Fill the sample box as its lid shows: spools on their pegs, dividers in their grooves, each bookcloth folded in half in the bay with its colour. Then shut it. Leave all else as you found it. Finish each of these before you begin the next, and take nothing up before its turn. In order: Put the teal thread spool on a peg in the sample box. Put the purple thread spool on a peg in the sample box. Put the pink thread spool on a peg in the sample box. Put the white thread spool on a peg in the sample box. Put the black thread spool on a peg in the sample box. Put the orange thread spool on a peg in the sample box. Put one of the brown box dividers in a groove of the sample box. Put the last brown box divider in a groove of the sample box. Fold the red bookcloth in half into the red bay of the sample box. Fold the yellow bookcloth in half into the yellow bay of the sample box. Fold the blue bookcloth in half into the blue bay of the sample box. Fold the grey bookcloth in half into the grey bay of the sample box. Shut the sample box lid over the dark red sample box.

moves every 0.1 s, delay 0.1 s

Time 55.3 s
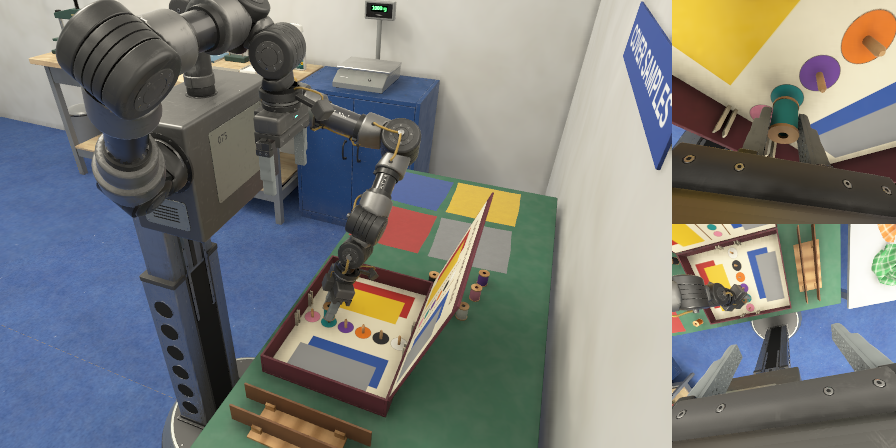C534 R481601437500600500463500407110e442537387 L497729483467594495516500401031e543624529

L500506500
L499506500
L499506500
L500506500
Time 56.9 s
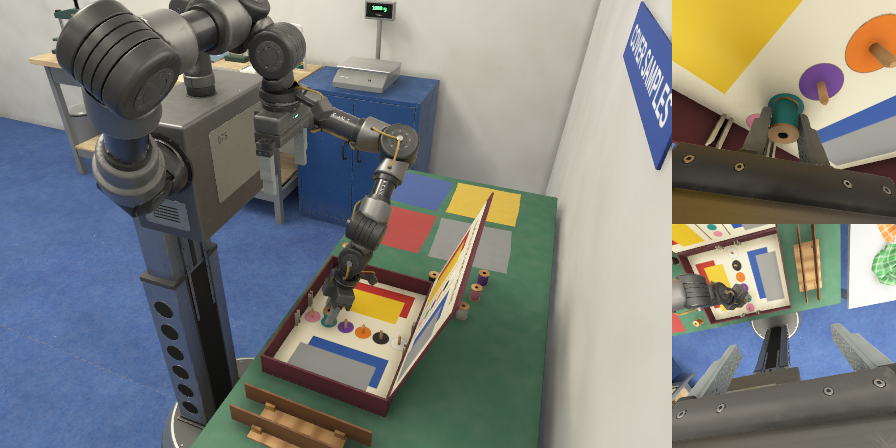C534 R481601437500600500463500407110e442537387 L497733483467594495516500401031e542628528

L500500500500500500510
L500500500500500500506
hold
L500497500
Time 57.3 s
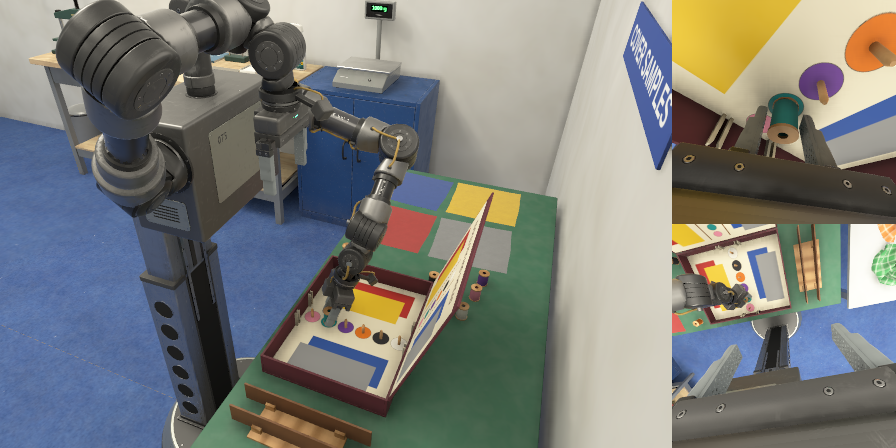C534 R481601437500600500463500407110e442537387 L497733483467594495515500401040e542628528

L500493500500500500505
L500486500
L500480500
L500476500
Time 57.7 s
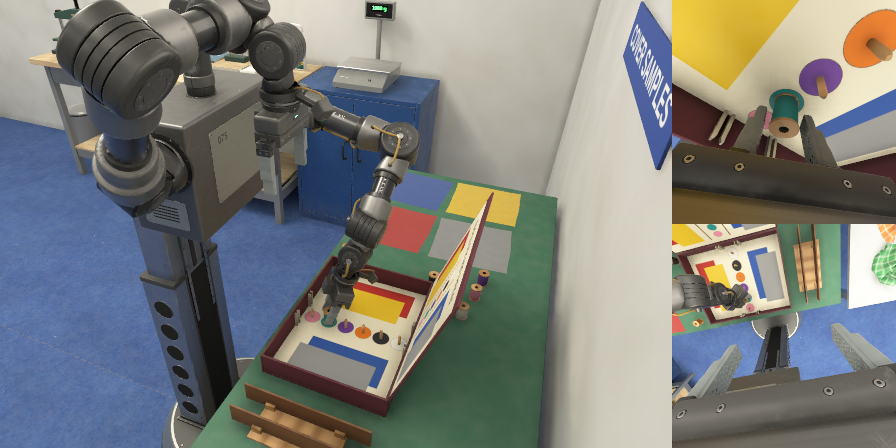C534 R481601437500600500463500407110e442537387 L497731483467594495515500401042e543626528

L500476501
L500480500
L500486500
L500492500
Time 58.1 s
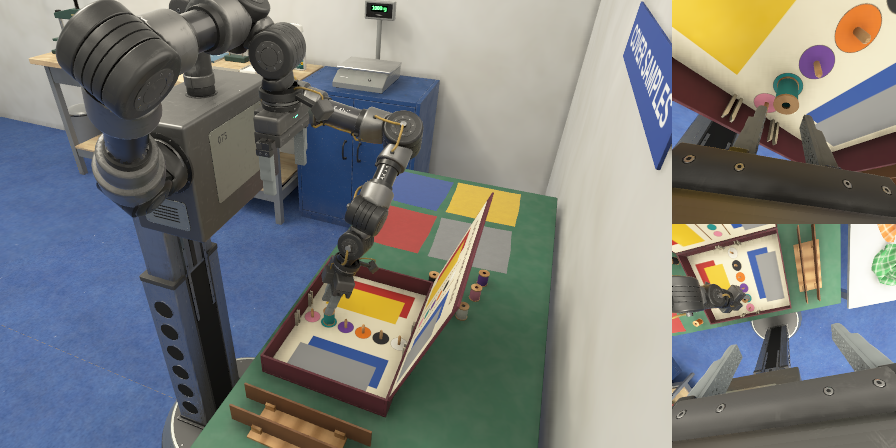C534 R481601437500600500463500407110e442537387 L497722483467594495515500401042e545619530

hold
hold
hold
L503498502500498500500
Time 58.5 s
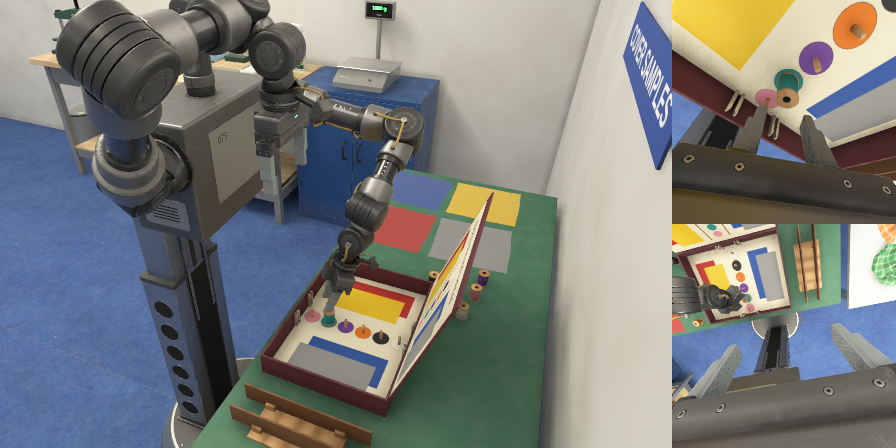C534 R481601437500600500463500407110e442537387 L497720483467594495515500401042e545618530

L505497503500496500500
L511494506499493500500
L515492509499491500500
L521489512499488501500e510488528
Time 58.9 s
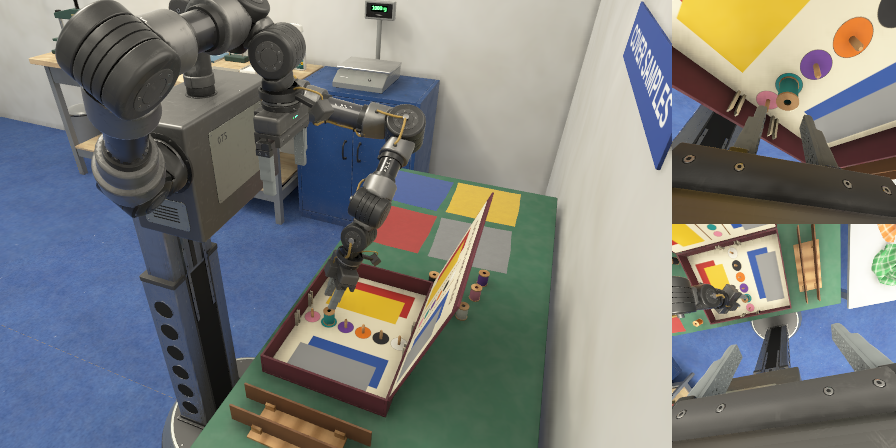C534 R481601437500600500463500407110e442537387 L500718484467594492522500402042e546617533

L525489514500485501500e510488533
L528491515500483500500
L528493515499483500500
L528496516499483500500
